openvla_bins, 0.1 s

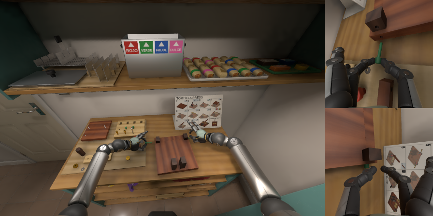R 223 207 844, -48 10 87, -10 -99 6, 8, tips 0 -14 145, 23 102 129, 0 12 146, -23 102 129. L -135 273 840, 57 20 79, 12 94 -32, 8, tips 0 12 144, 23 -85 142, 0 -14 146, -23 -79 145. Base. Head 0 41. Camera 797, 0 -75 -66

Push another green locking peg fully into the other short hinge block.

126 131 129 129 129 128 16 128 128 128 128 128 128 128 128 128 128 128 128 129 128 128 127 128 126 0 128 128 128 128 128 128 128 128 128 128 128 128 128 128 128 128 128
